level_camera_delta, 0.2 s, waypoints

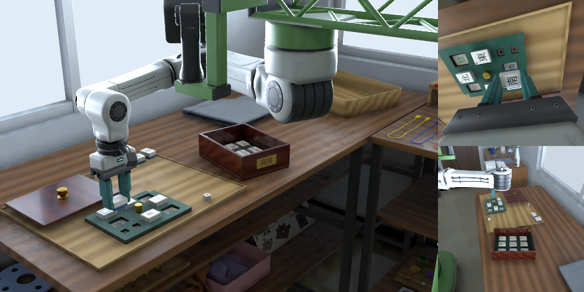R -243 596 1147, 0 100 0, -67 0 -74, 39. Base. Camera 675, 0 38 93, 100 1 0

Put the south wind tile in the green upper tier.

R500515500500501500489 B500500500
